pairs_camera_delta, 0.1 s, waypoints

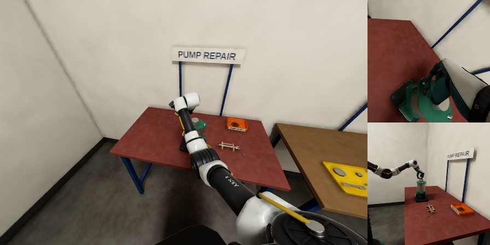R 10 -21 820, 0 79 62, -16 -61 78, 2, tips 18 35 107, 19 58 108, 6 45 62, -10 42 56, -22 42 51. Base. Camera 733, 0 -78 -62

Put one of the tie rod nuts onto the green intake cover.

position x=+1 y=+10 z=+6 rotation rx=-0.3 ry=-0.4 rz=-0.3 grip=-2 thumb thumb_x=+3 thumb_y=+26 thumb_z=-20 index index_x=+6 index_y=-25 index_z=-20 middle middle_x=+0 middle_y=-1 middle_z=+1 ring ring_x=+0 ring_y=+0 ring_z=+0 little little_x=+1 little_y=+0 little_z=+0 | base forward=+0 left=+0 turn_left=+0.0
